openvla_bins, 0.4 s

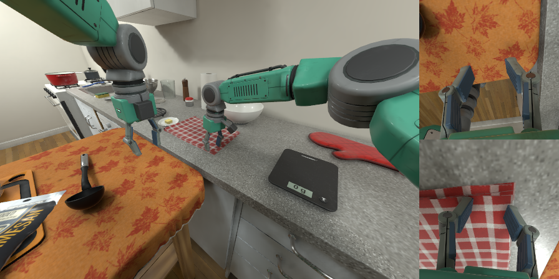R 14 25 582, -4 82 57, -82 30 -48, 45. L -167 16 373, 0 85 53, 62 -41 67, 45. Base. Head 0 31. Camera 1254, 0 -85 -53

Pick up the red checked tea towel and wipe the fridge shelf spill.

129 127 127 128 128 128 98 128 128 128 128 128 128 99 128 128 128 128 128
